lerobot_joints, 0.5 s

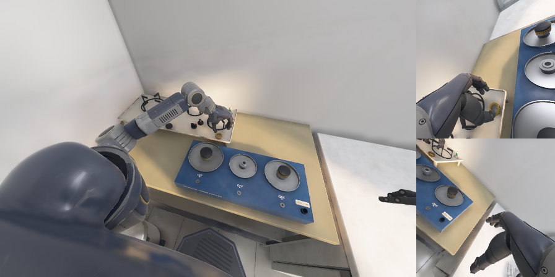R joints 86 57 -47 119 77 -103 -7, 368 -350 225, 0 0 -100, 94 34 0, 96, tips 15 -12 123, 21 106 124, 4 106 125, -13 107 122, -28 104 102. L joints 56 66 -73 96 70 -69 -6, 533 194 140, 2 -2 -100, -79 61 -3, 46, tips 14 -17 125, 24 -77 125, 6 -78 126, -10 -40 66, -22 -39 60. Torso joints 634. Base. Head 28 50. Camera 101 36 611, 57 30 -77, 47 -88 0
{"right_j1.pos": 86.2, "right_j2.pos": 57.0, "right_j3.pos": -47.0, "right_j4.pos": 118.6, "right_j5.pos": 77.3, "right_j6.pos": -103.0, "right_j7.pos": -6.5, "right_grip.pos": 100, "right_thumb_x.pos": 14.9, "right_thumb_y.pos": -12.0, "right_thumb_z.pos": 123.1, "right_index_x.pos": 21.1, "right_index_y.pos": 105.7, "right_index_z.pos": 124.2, "right_middle_x.pos": 4.0, "right_middle_y.pos": 106.3, "right_middle_z.pos": 125.3, "right_ring_x.pos": -12.5, "right_ring_y.pos": 106.7, "right_ring_z.pos": 121.6, "right_little_x.pos": -28.1, "right_little_y.pos": 104.4, "right_little_z.pos": 102.2, "left_j1.pos": 56.4, "left_j2.pos": 65.8, "left_j3.pos": -73.3, "left_j4.pos": 95.6, "left_j5.pos": 70.5, "left_j6.pos": -68.9, "left_j7.pos": -6.1, "left_grip.pos": 48, "left_thumb_x.pos": 14.5, "left_thumb_y.pos": -16.5, "left_thumb_z.pos": 124.5, "left_index_x.pos": 24.2, "left_index_y.pos": -77.4, "left_index_z.pos": 125.4, "left_middle_x.pos": 6.0, "left_middle_y.pos": -77.9, "left_middle_z.pos": 125.7, "left_ring_x.pos": -9.9, "left_ring_y.pos": -39.8, "left_ring_z.pos": 65.9, "left_little_x.pos": -21.5, "left_little_y.pos": -39.3, "left_little_z.pos": 59.7, "t1.pos": 634.3, "forward.pos": 0.0, "left.pos": 0.0, "turn_left.pos": 0.0, "pan.pos": 28.1, "tilt.pos": 50.0}

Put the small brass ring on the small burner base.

{"right_j1.pos": 86.1, "right_j2.pos": 57.2, "right_j3.pos": -46.9, "right_j4.pos": 118.6, "right_j5.pos": 77.4, "right_j6.pos": -103.1, "right_j7.pos": -6.4, "right_grip.pos": 100, "right_thumb_x.pos": 14.9, "right_thumb_y.pos": -12.0, "right_thumb_z.pos": 123.1, "right_index_x.pos": 21.1, "right_index_y.pos": 105.6, "right_index_z.pos": 124.3, "right_middle_x.pos": 3.9, "right_middle_y.pos": 106.3, "right_middle_z.pos": 125.3, "right_ring_x.pos": -12.6, "right_ring_y.pos": 106.7, "right_ring_z.pos": 121.6, "right_little_x.pos": -28.2, "right_little_y.pos": 104.3, "right_little_z.pos": 102.2, "left_j1.pos": 57.6, "left_j2.pos": 63.0, "left_j3.pos": -75.8, "left_j4.pos": 91.3, "left_j5.pos": 70.0, "left_j6.pos": -64.9, "left_j7.pos": -11.8, "left_grip.pos": 48, "left_thumb_x.pos": 14.6, "left_thumb_y.pos": -17.1, "left_thumb_z.pos": 124.5, "left_index_x.pos": 24.1, "left_index_y.pos": -77.5, "left_index_z.pos": 125.4, "left_middle_x.pos": 6.0, "left_middle_y.pos": -77.3, "left_middle_z.pos": 125.6, "left_ring_x.pos": -9.9, "left_ring_y.pos": -39.9, "left_ring_z.pos": 66.1, "left_little_x.pos": -20.8, "left_little_y.pos": -39.1, "left_little_z.pos": 59.3, "t1.pos": 633.5, "forward.pos": 0.0, "left.pos": 0.0, "turn_left.pos": 0.0, "pan.pos": 27.9, "tilt.pos": 50.0}
